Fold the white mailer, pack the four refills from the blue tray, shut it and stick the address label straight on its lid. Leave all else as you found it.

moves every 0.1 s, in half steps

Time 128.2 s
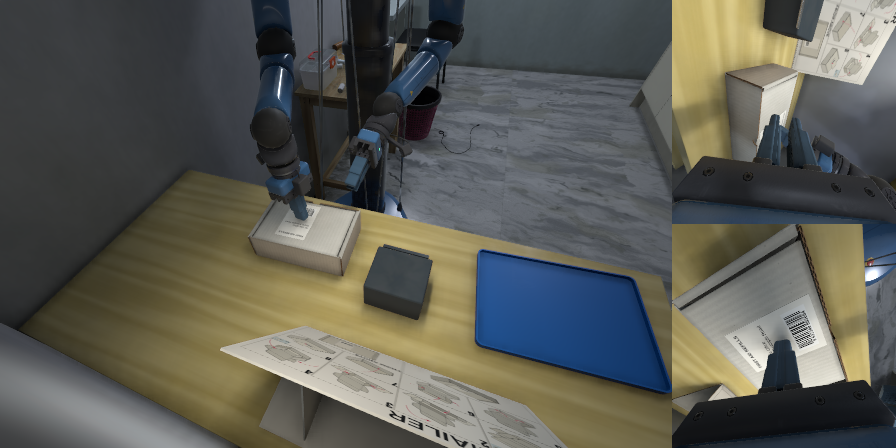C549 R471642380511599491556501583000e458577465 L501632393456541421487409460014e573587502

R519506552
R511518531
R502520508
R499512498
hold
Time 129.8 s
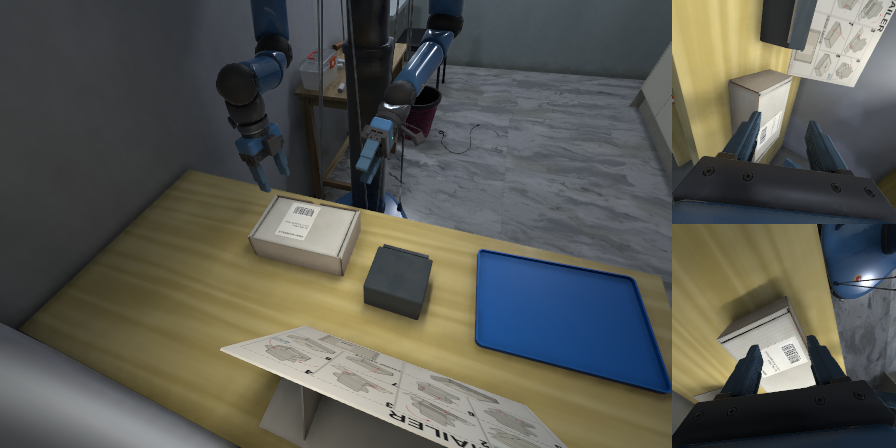C549 R454627398512599491555501583060e452585481 L509626396456541420487409460060e574584510

R453472523 L521488504
R469482514 L515494503
R485492506 L508496502
hold
hold
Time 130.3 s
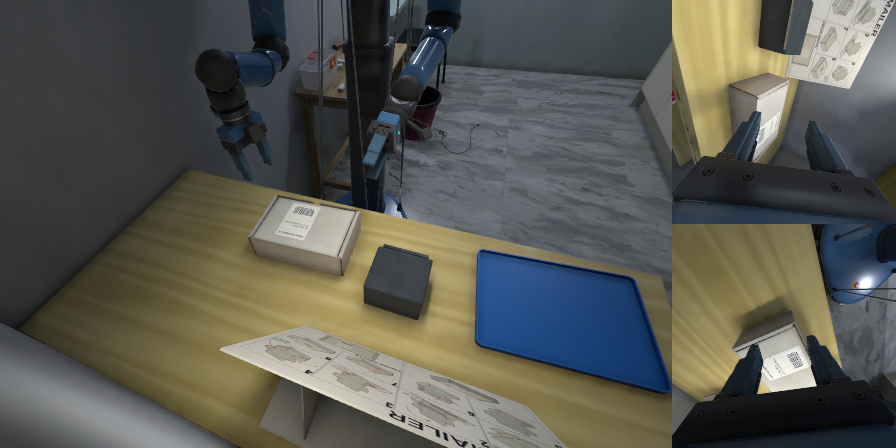C549 R446622401512599491555501583060e450585483 L513624397456541420487409460060e574582514

hold
hold
hold
hold
hold
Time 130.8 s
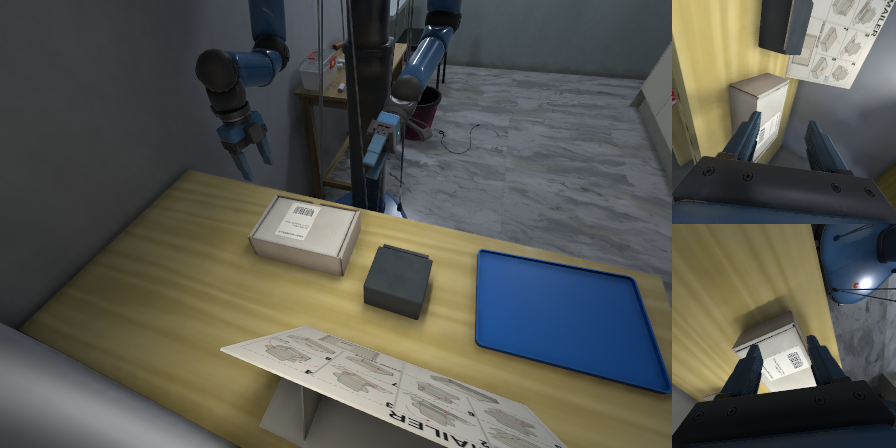C549 R446622401511599491555501583060e450585482 L513624397456541420487409460060e574582514

hold
hold
hold
hold
hold
